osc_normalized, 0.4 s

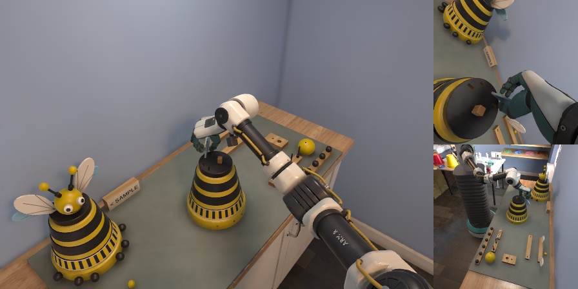R 513 -665 250, 12 -25 -96, 97 25 5, 17, tips 15 30 124, 25 62 125, 7 62 125, -10 41 58, -22 40 54. Base. Camera 187 83 928, 28 -72 -63, -94 -35 -1

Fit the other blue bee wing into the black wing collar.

[0.000, 0.000, 0.000, 0.000, 0.000, 0.000, 0.66, 0.000, 0.010, -0.001, 0.000, 0.000, 0.000, -0.007, -0.006, 0.003, 0.001, 0.001, 0.022, 0.004, -0.008, 0.025, 0.000, 0.000, 0.000]
